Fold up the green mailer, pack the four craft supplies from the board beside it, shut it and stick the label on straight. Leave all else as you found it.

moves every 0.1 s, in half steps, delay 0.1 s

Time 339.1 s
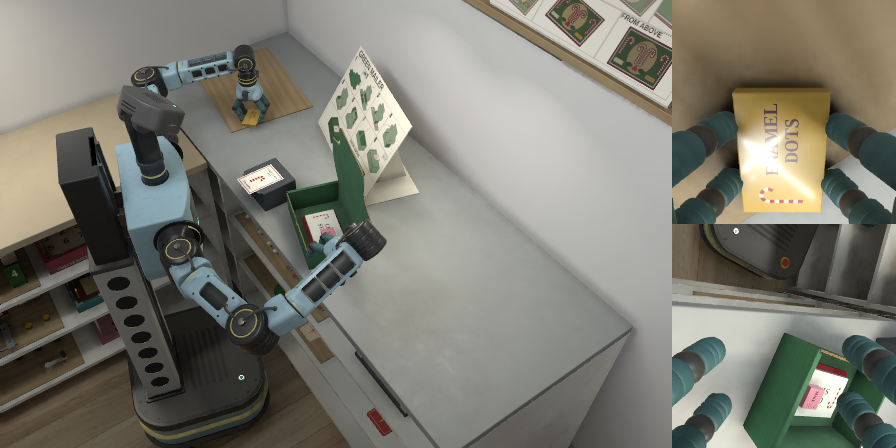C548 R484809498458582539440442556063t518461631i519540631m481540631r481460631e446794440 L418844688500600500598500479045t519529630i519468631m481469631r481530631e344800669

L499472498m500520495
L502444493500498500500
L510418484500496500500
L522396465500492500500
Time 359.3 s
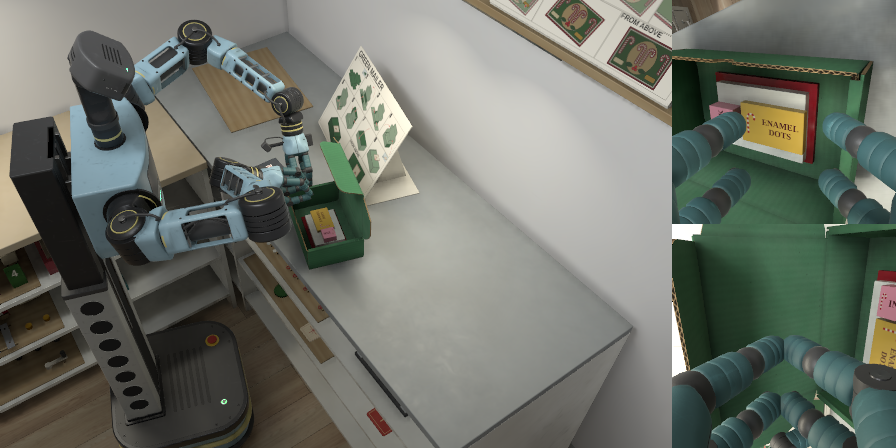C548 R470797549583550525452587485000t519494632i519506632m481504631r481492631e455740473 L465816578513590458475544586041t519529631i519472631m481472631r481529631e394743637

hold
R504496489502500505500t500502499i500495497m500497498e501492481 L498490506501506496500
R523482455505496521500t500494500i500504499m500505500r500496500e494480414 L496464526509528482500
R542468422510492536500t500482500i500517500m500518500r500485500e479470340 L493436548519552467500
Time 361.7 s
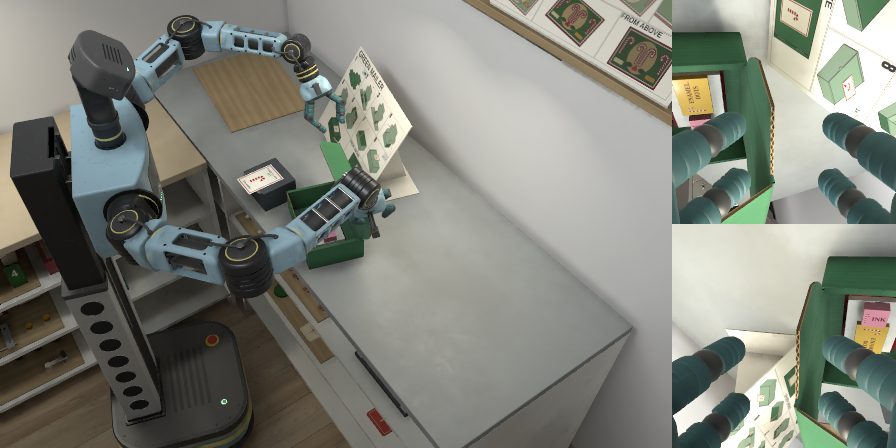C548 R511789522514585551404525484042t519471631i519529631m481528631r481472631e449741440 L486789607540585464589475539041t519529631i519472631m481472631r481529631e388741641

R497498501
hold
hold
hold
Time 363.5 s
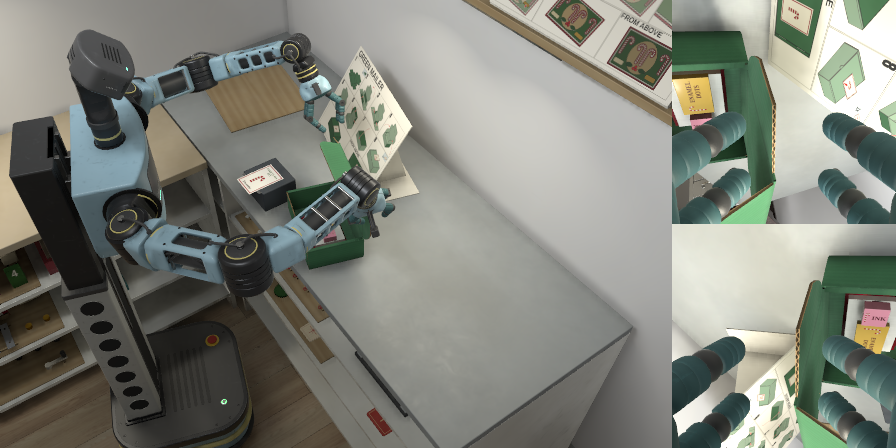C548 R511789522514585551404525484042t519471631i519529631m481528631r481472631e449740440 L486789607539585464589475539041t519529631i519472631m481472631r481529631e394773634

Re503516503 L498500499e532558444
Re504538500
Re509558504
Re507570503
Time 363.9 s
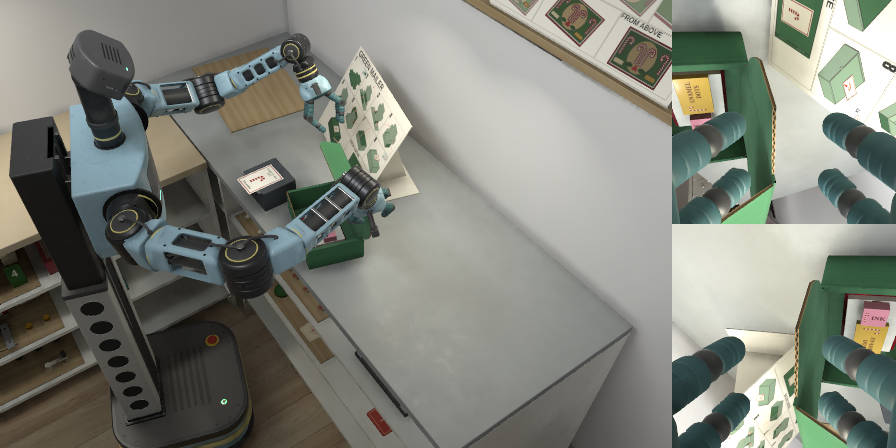C548 R511789522513585551404525484042t519471631i519529631m481528631r481472631e449745440 L486789607539585464589475539041t519529631i519472631m481472631r481529631e397780627

Re507576509 Le503498499
R497500501e505578515
Re503578520
Re502580529
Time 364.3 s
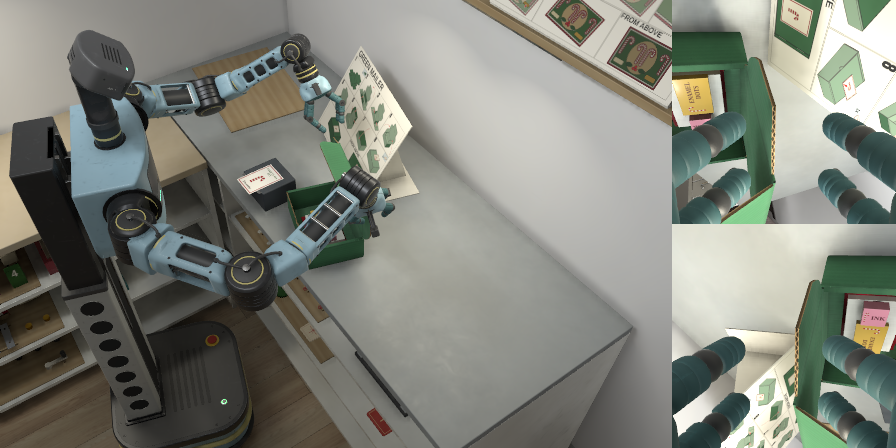C548 R511789522513585551404525484042t519471631i519529631m481528631r481472631e450757441 L486789607540585464589475539041t519529631i519472631m481472631r481529631e397780628

Re502576535
Re499578542
Re498576551
Re495574558
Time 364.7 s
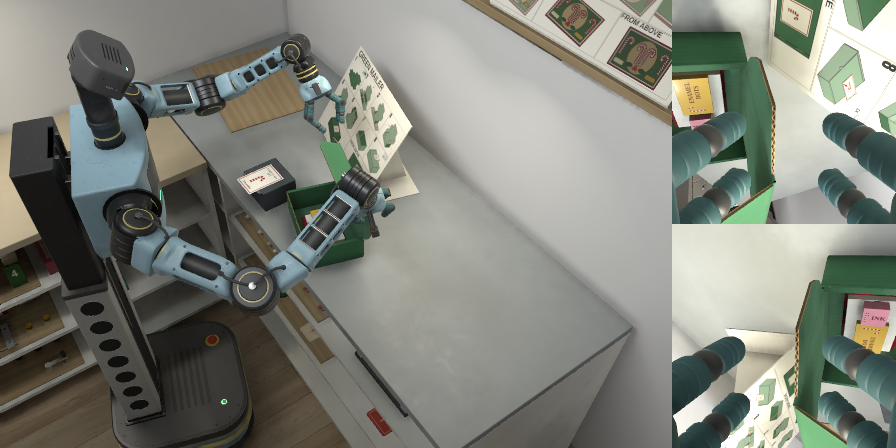C548 R511789522513585551404525484042t519471631i519529631m481528631r481472631e450770447 L486789607540585465589475539041t519529631i519472631m481472631r481529631e397780628

Rt500502500i500497500m500497500r500502500e494570568 Lt500498500i500502500m500502500r500498500
R494520511500500500500t500505500i500494500m500494500r500505500e490562560 L500520487502500501500t500495500i500504500m500505500r500495500
R491548524t500505500e486552544 L506548472504500501500
R488574538t500505500i500494500m500494500r500505500 L511574459507500503500t500495500i500504500m500504500r500495500
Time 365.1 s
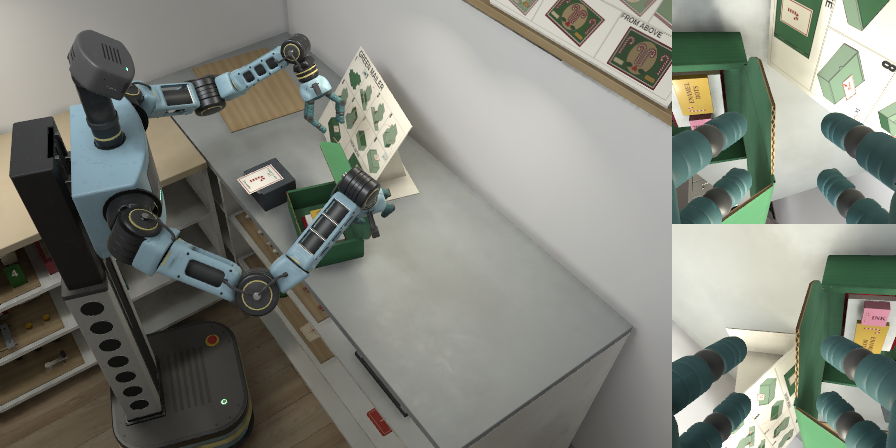C548 R511790523513585552404524484036t519474631i519526631m481525631r481474631e448781456 L486791607539585465589475539036t519526631i519474631m481475631r481526631e397781627

R486584544t500505500i500494500m500494500r500505500 L515584454507500503500t500495500i500504500m500504500r500495500
R489566534t500505500i500494500m500494500r500505500 L510568463507500503500t500495500i500504500m500504500r500495500
R490538520500500500500t500505500i500494500m500494500r500505500 L504538478t500495500i500504500m500504500r500495500
Rt500505500i500494500m500494500r500505500 L499512491t500495500i500504500m500504500r500495500
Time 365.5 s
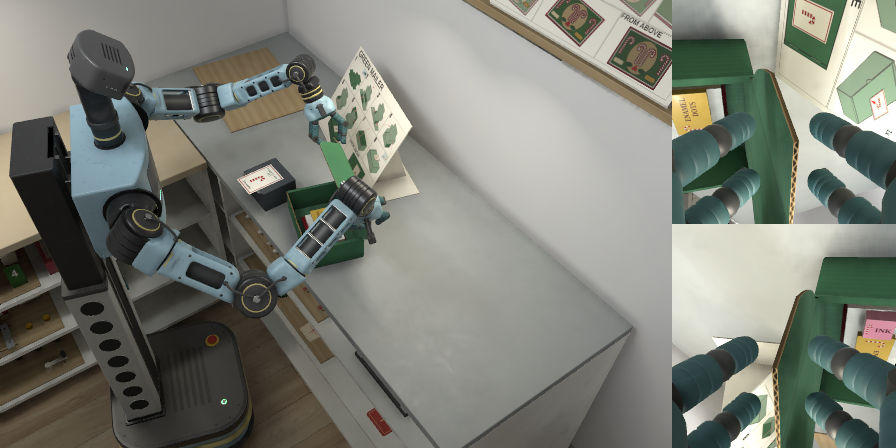C548 R509803529513585551404524484023t519480631i519519631m481519631r481479631e446786458 L488803600538587468589475538026t519520631i519478631m481479631r481521631e397785624

Rt500505500i500494500m500494500r500505500 Lt500495500i500504500m500504500r500495500
Rt500505500i500494500m500494500r500505500 Lt500495500i500504500m500504500r500495500
Rt500505500i500494500m500494500r500505500 Lt500495500i500504500m500504500r500495500
R494498500500514506500t500505500i500494500m500494500r500505500 L494498498496486505500t500495500i500504500m500504500r500495500
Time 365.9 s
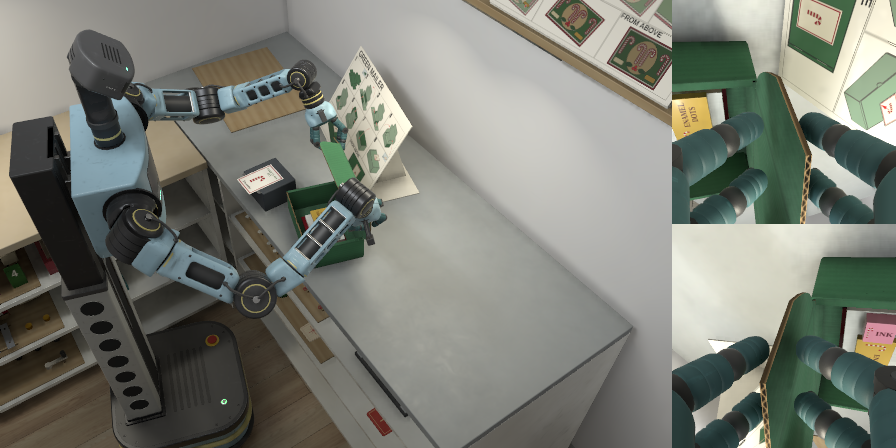C548 R509804530513585551404524484011t519486631i519513631m481512631r481485631e446787458 L488804599538587469589475538016t519514631i519482631m481484631r481515631e397785624

R485498499498532516500t500505500i500494500m500494500r500505500 L488498493493468514500t500495500i500504500m500504500r500495500
R477498500499548525500t500505500i500494500m500494500r500505500 L481498489488452521500t500495500i500498500m500499500r500495500
R473498498500554528500t500501500m500499500r500505500 L476498485485444524500t500501500r500495500e504514484
R470500500504556529500m500499499r500505500 L476500485481442523500t500501500r500495500
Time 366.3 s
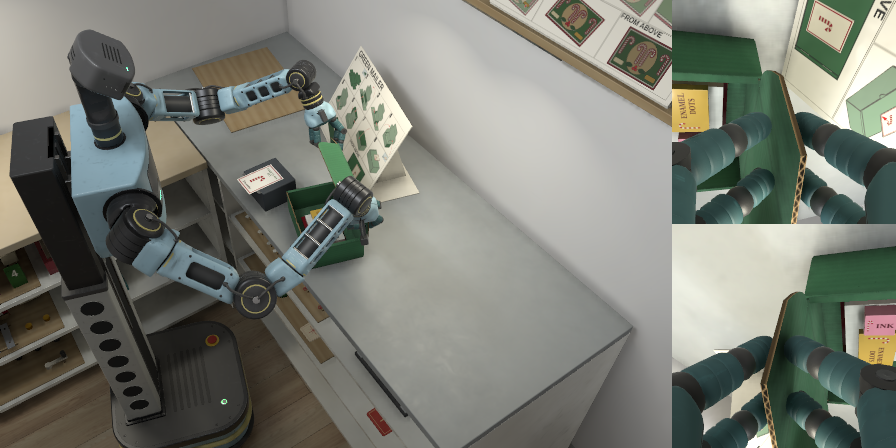C548 R507804529514586548401515502001t519489632i519507632m481509632r481490631e445788458 L487804599536589472582484555009t519509631i519485631m481486631r481510631e397786623

R470502501507558528500r500505500 L477502483477442521500r500495500
R468502505512558526500t500507497i500495497m500490496r500503498 L477502481475442516500t500496498i500503499m500503499r500498498
R469502508516558525500t500512495i500489494m500484493r500508495e474534505 L478502479472442513500t500491497i500509497m500509497r500494496
R469504510521556523500t500515493i500484491m500478489r500513492 L478502479469442508500t500487495i500514495m500515495r500489494
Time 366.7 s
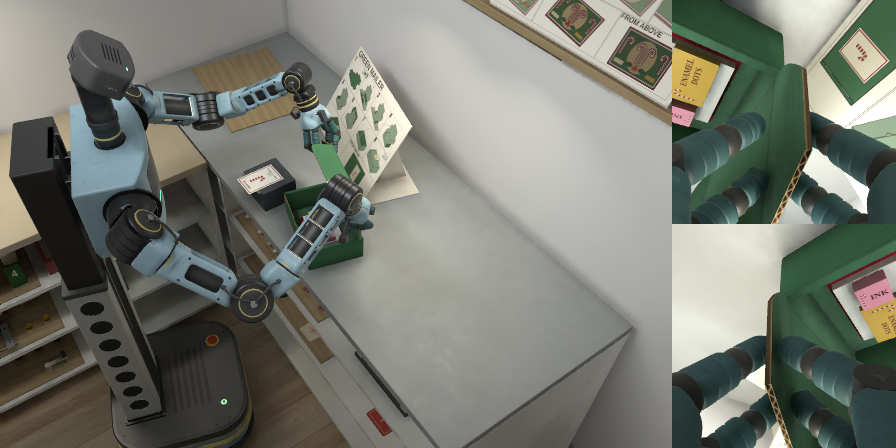C548 R502804530517587547406499535000t518488632i519504631m481510632r481494631e442792458 L483804596536589472560501580013t519512631i519483630m481484631r481505630e395791621

R468504511526556521500t500514494m500480490 L481504476467444503500t500487495i500514495m500517493r500488494
R468506511530554516500t500513495m500481491r500514493 L482506474467444498500m500516493
R469508514534554513500 L482506474466444494500m500516493
R473508515537552510500 L485508473464446489500t500493497e451558471
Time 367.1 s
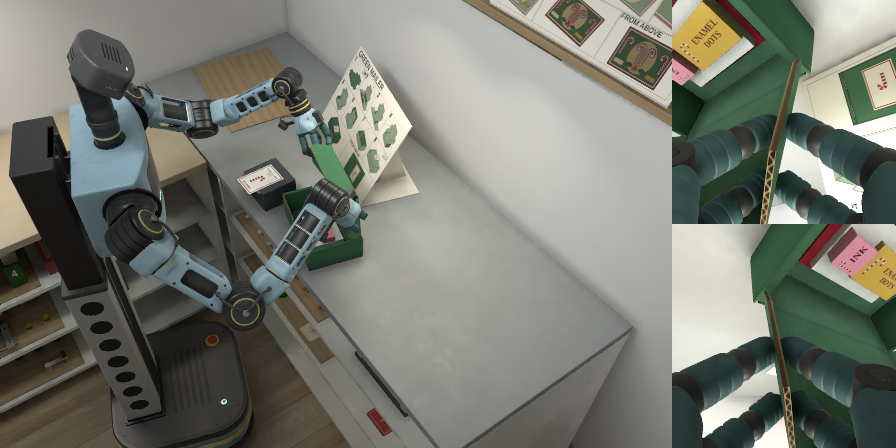C548 R497805531524582553423482562000t519490631i519504631m481507632r481493630e435800457 L480805592544584469530518594000t519506630i519491628m481487630r481501628e389798619

R472510517538552506500 L485508471463448484500r500491495
R474512518542550501500 L490510471463450480500i500509496m500514494r500490495
R476512519544548497500 L490510471464450476500
R474516514539536487500t500509496i500482490r500514493 L485514473473462469500
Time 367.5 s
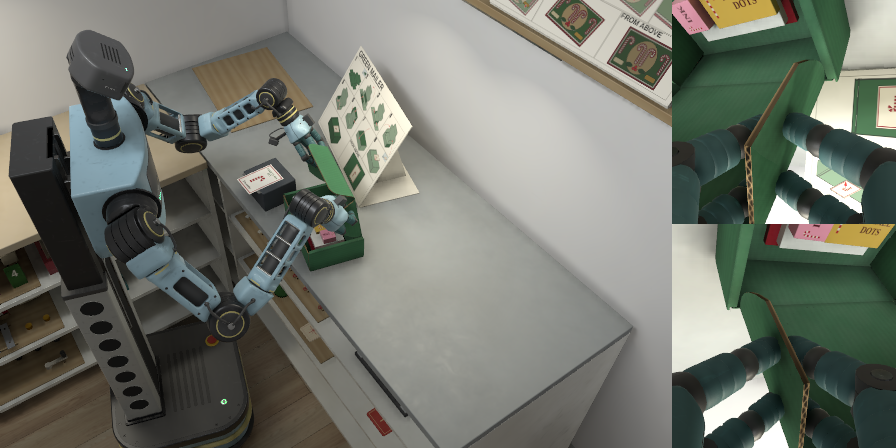C548 R493806534538570560446465576000t519492630i519506632m481507632r481493630e423809456 L478806588561573469504536593000t519506629i519490629m481488630r481502628e379808613

R470522506531520475500 L477520476486476463500
R466528500522508463500 L471526481501490458500t500494498i500511494r500491495
R465532496516500457500 L470532482508498456500
R468536494514496456500 L471534485512504456500e396522470
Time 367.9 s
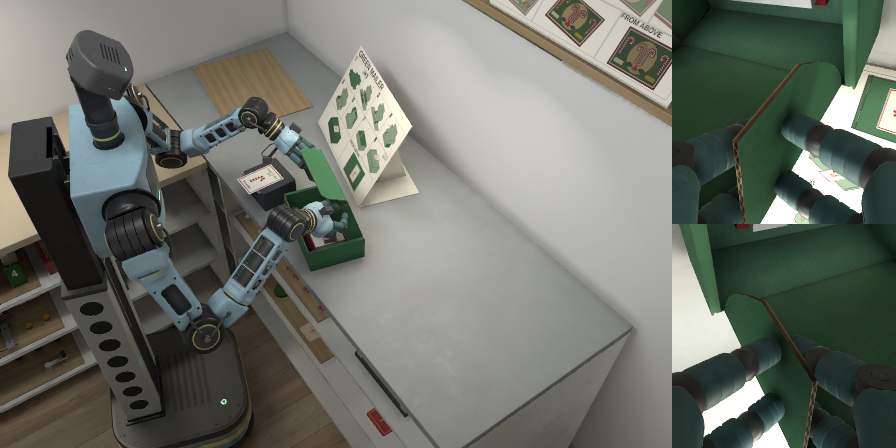C548 R489809534555553564451459577000t519492630i519506632m481507632r481493630e407815452 L474809585579556475498543590000t519506629i519489629m481487631r481502628e362815608

R470538495512492456500 L473538488514506456500
R475530497509492465500 L480532490512506468500
L489520494507504481500
R492506504502496490500 Lt500495498i500512494r500491496
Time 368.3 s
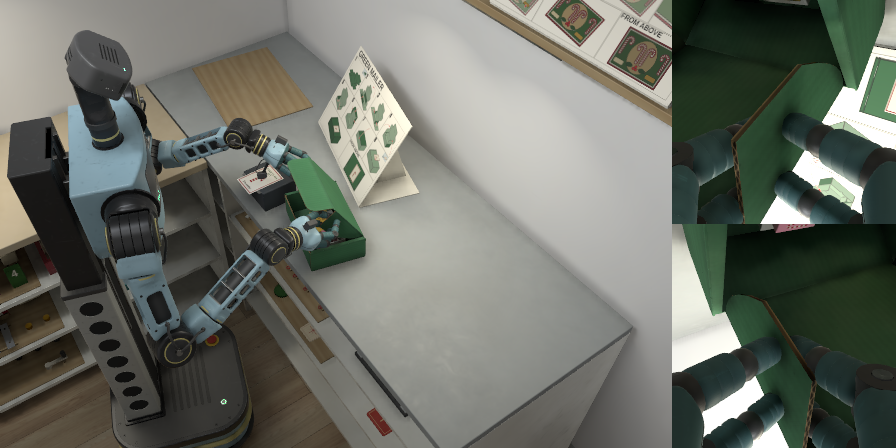C548 R485814533564536568441467573000t519492630i519506632m481507632r481493630e395816446 L470813584589539477509535593001t519506629i519489629m481487631r481502627e349816604

Rt500509497i500480489r500514494
L501506496
hold
Lt500497499i500508496m500510496r500494498
Lt500499500i500502499m500502499r500499500
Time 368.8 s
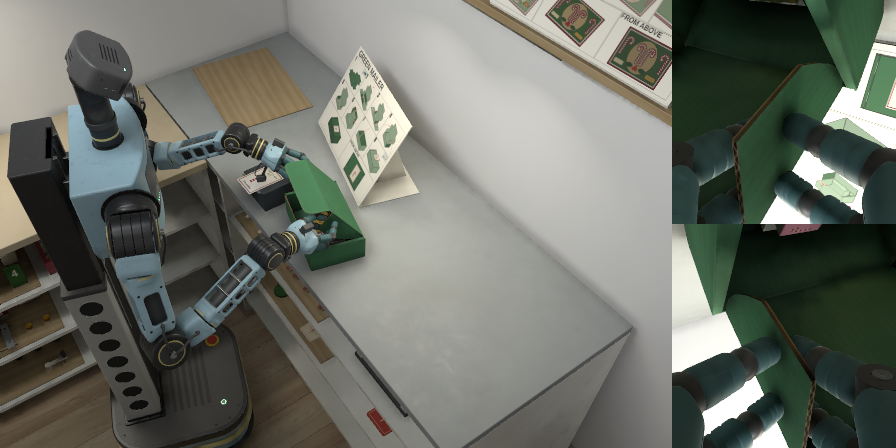C548 R485814533565534568440468573000t519491630i519506632m481507632r481493630e394816446 L470814584590538477509534594001t519506629i519489629m481487631r481502627e348816604

Lt500502500i500498500m500498500r500502500
Lt500504500i500496500m500496500r500504500
Lt500509500i500493500m500494500r500510501
Lt500523501i500479502m500481500r500527503
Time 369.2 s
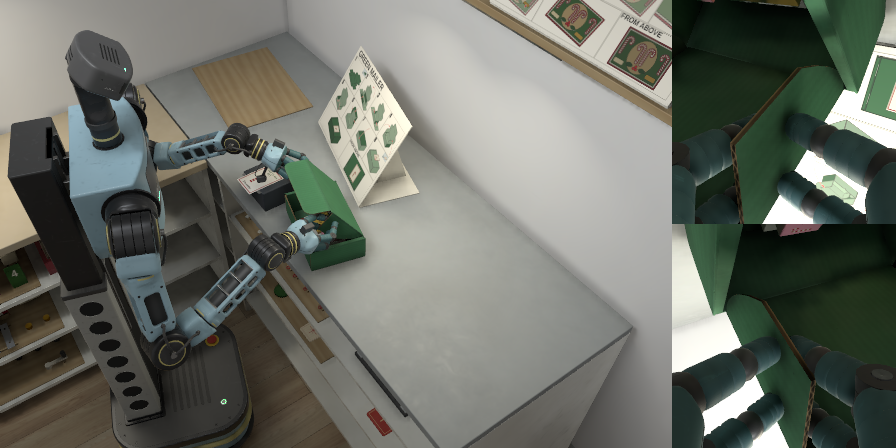C548 R485814533565534568440468573000t519491630i519506632m481507632r481493630e394816446 L470814584590538477510535593009t519510629i519486629m481483631r481506628e348816604

Lt500530500i500479502r500535502
L498498499t500529499i500485501m500485499r500527501
Rt500508497i500480488m500480489 Lt500511500i500493500m500490499r500512501
Lt500499501r500501501
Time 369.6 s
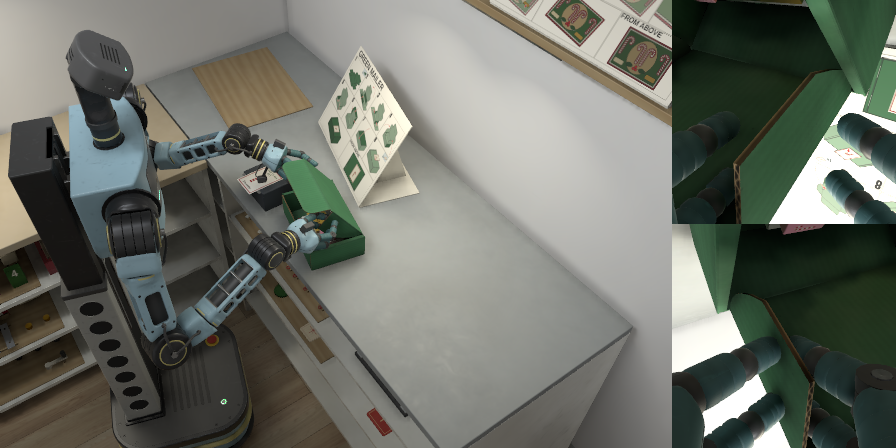C548 R485814533564534569439468573000t519492630i519506632m481507632r481493630e395816446 L470814584590538476510535593058t519541630i519467631m481466631r481536630e348816604

Lt500493501m500495500
Lt500495501m500497500
hold
Lm500500501
L491498496m500501500
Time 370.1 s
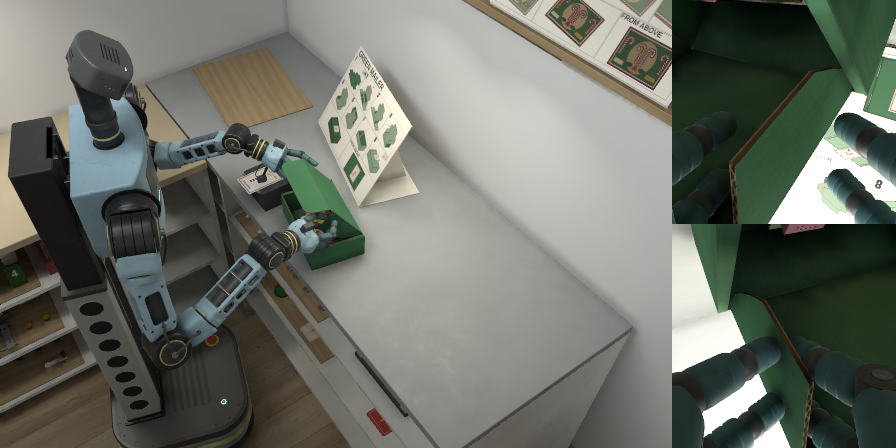C548 R485814533564534569439469573000t519491630i519506631m481507632r481493630e395816446 L470814584590538476511534593052t519534631i519466631m481462631r481534631e348816604

L468496488
L443496481m500502500
L426496474m500502500
R496502499501500496500 L422496486
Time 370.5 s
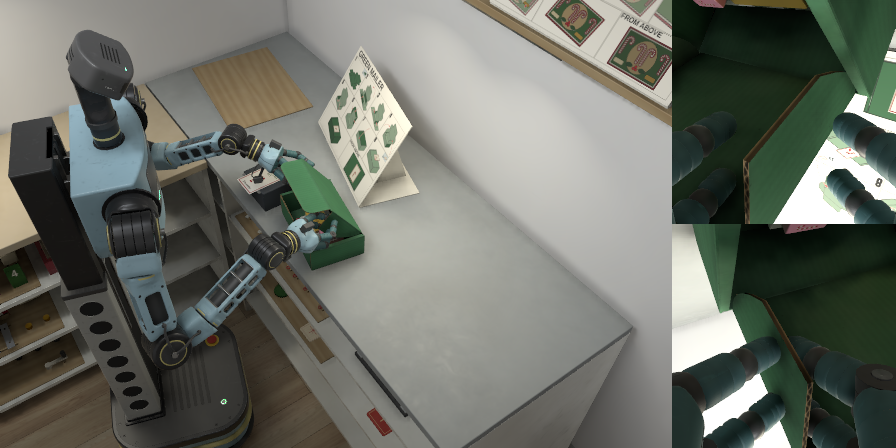C548 R485814533564534569439469573000t519491630i519506631m481508633r481494630e395816446 L465814582590538476510534593052t519534631i519466631m481464631r481534631e341816602

R493510495505496487500 L426492526m500502500e420466530
R489520494507494477500e471494481 L433488565502502501500e427448569
R486526493507492471500e465494478 L443478583509508504500
R486530493506494468500t500508498i500479488m500479488e469494480 L456472577519516507500
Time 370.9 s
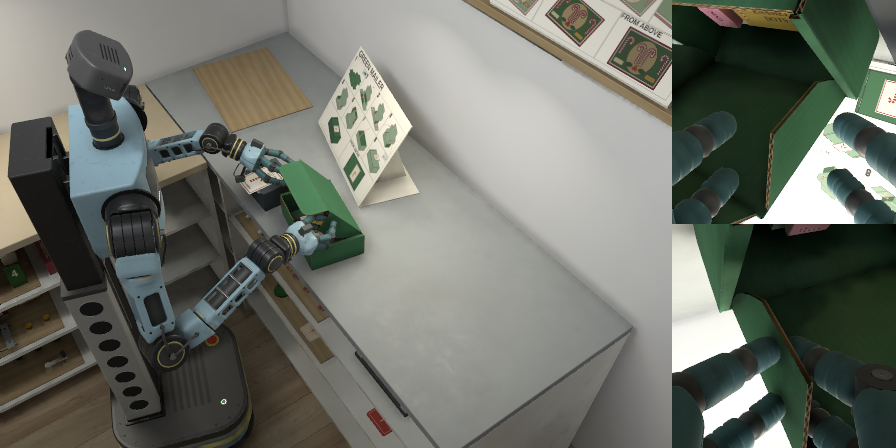C548 R484816533565528571435472571000t519491630i519506631m481508633r481494630e392815443 L453813587589538476511534593052t519534631i519466631m481465631r481534631e329809610

R488530491506494468500e480490473 L473466556530522511500
R491528490505494470500e494486470 L487460534537528514500
R495520492e502490477 L495452519551534519500
R498510495502498488500e503492486 L500446513559542524500
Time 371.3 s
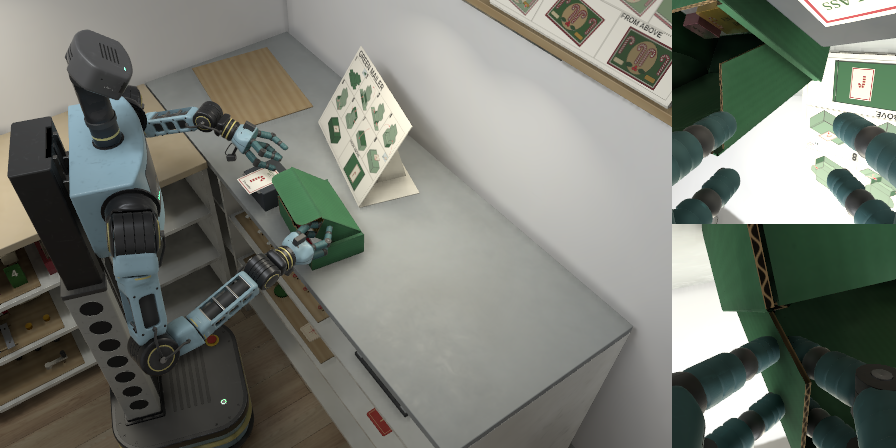C548 R482820532566515574428483568000t519491631i519506631m481508632r481494630e389813439 L448807596583548472521519596052t519534631i519466631m481466631r481534631e331798628

Re503496493 L502442505569548528500
L508442495570550529500e631426579
L519448473570550529500e664464536
L534452444570550530500e701494494
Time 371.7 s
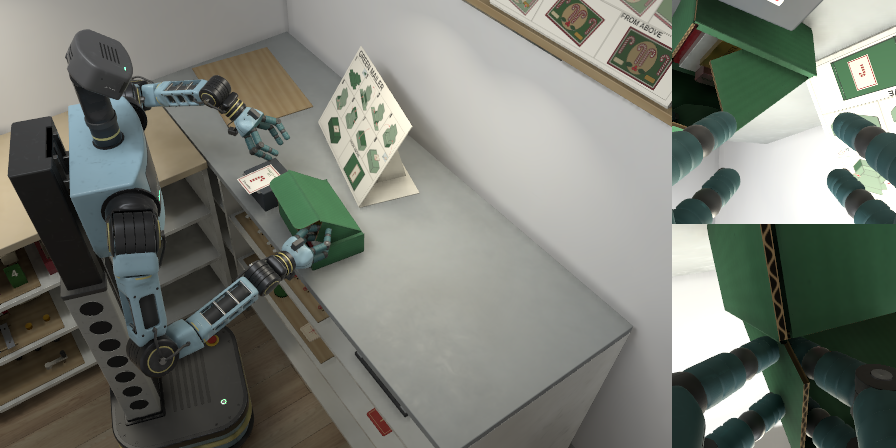C548 R482821532566513574428485567000t519491631i519505631m481508632r481494630e389813439 L448799596567570475546488588052t519534631i519466631m481466631r481534631e351786642

L552456406570550530500
L564460381570550529500e748462426
L563468376566546525500e716432421
L555480386555538518500e667410426
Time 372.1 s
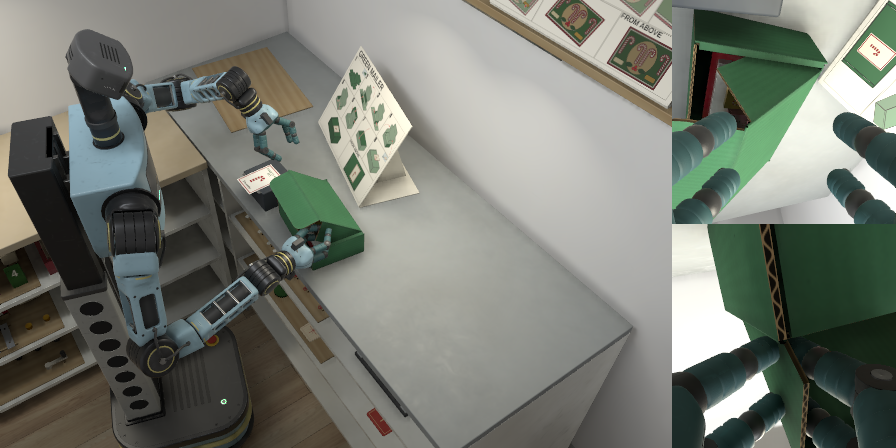C548 R482821532566513574428485567000t519491631i519505631m481508632r481494630e389813439 L457793582547588490572468562052t519534631i519466631m481466631r481534631e390782633

R496498499 L546500395544530514500e624408431
L542518398534524513500e598410432
Rr500512495 L542534400528520511500e582428424
L538540410521516508500
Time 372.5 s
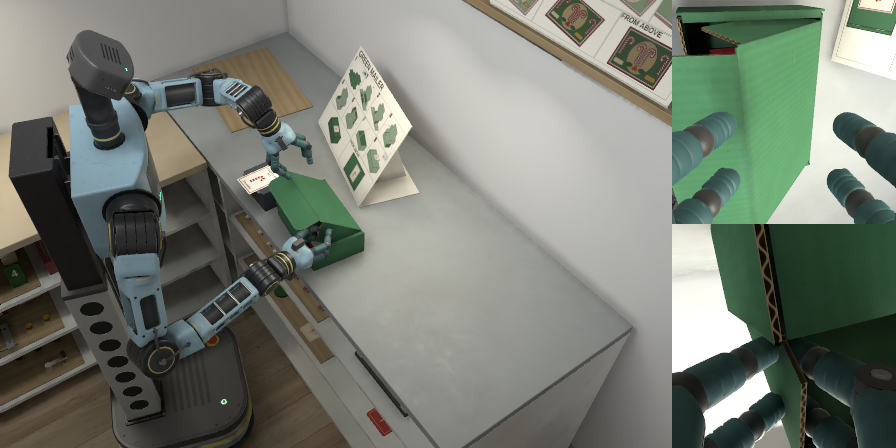C548 R482821532566513574428485567000t519491631i519505631m481508632r481494630e389813439 L465793564538592507585463538052t519534631i519466631m481466631r481534631e409767620

L524530436511512504500
hold
hold
L498500499
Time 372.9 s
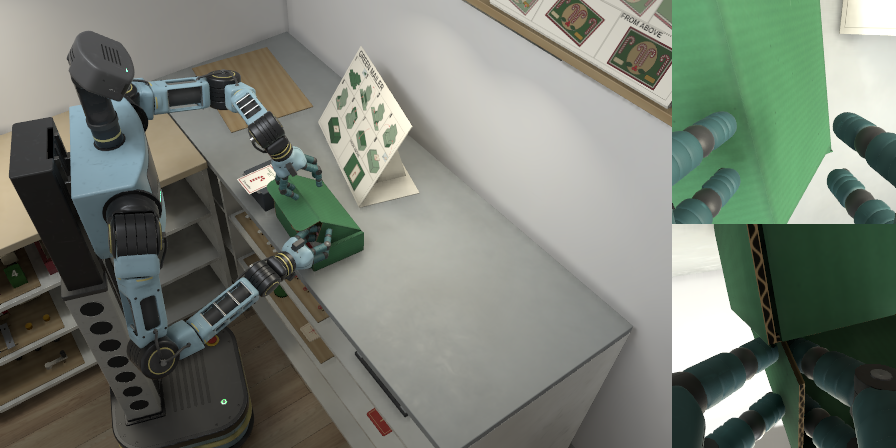C548 R482821531566513574428485567000t519491631i519505631m481508632r481494630e389813439 L469798554535593512588463530052t519534631i519466631m481466631r481534631e414764613

hold
Ri500480488m500480489
Rt500504498i500490495m500490495r500506497 L494498498500496500500
Rt500499500i500501500m500501500r500499500 L491498496500488500500e504492495
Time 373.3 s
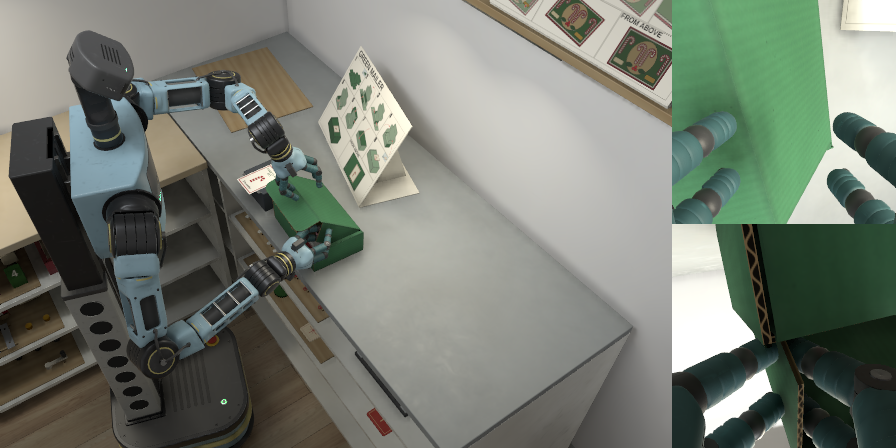C548 R482821531566513574428485567000t519491631i519505631m481507632r481493631e389813439 L470798554535593511588463530052t519534631i519466631m481466631r481534631e414765613

R497496501t500497500i500502500m500502500r500497500 L487496495500482500500e507484492
Rt500496500i500504500m500504500r500496500 L484496496500480500500e507480492
R497496501t500489500i500514500m500513499r500488500e495502507 L484496496500480500500e507482494
R497496501t500482499i500519499m500518498r500482500e495500507 L482498496500480500500e507482492
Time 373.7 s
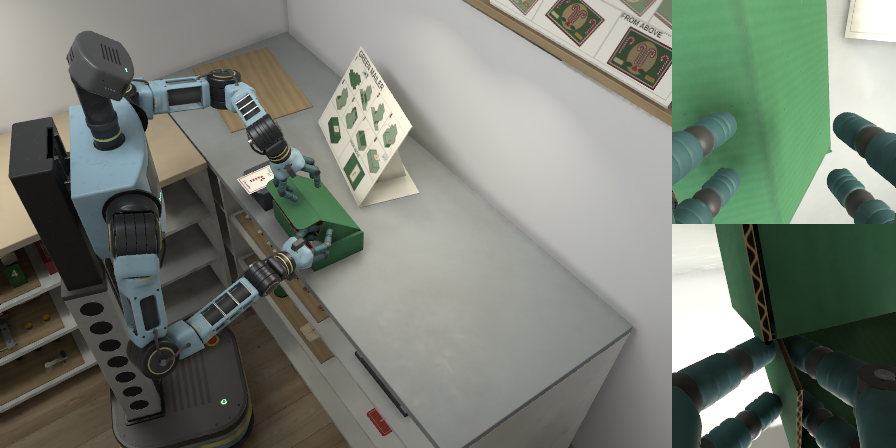C548 R482821531566512574428485567005t519487631i519508631m481511633r481490631e389813439 L468798554534593515585463538052t519534631i519466631m481466631r481534631e415762612

R482496491t500482499i500516500m500514499r500486501e482498496 L486498497500484500500e505486493
R459494478t500492499m500508499r500491500e466488477 L491498496500490500500
R442494461t500501500i500504500r500497500e452476458
R435492450e451462443 L496498499500498500500
